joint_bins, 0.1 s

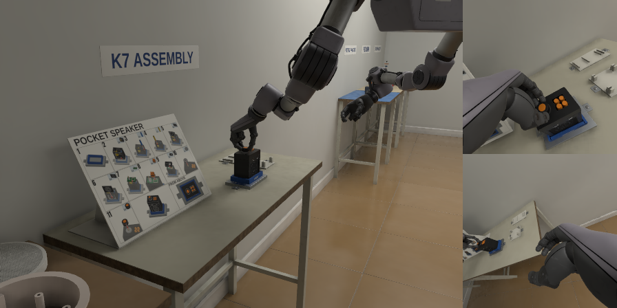R joints 25 0 68 53 -96 7, 475 -77 193, -66 63 -41, 75 48 -46, 43, tips 15 18 124, 23 76 126, 5 76 125, -11 40 66, -27 37 59. L joints -40 34 109 -10 -45 84, 284 462 138, 12 -12 -99, -69 -72 0, 19, tips 15 -28 124, 22 -63 126, 5 -62 125, -12 -43 56, -28 -40 50. Torso joints 654. Base. Camera -999 869 491, 93 -26 -27, -27 -96 0

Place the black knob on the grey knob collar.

128 128 128 128 128 128 115 128 128 128 128 128 128 128 128 128 128 128 128 128 128 128 128 128 128 128 128 128 12 127 135 131 128 124 129 128 125 129 128 128 128 128 128 128 128 128 128 128
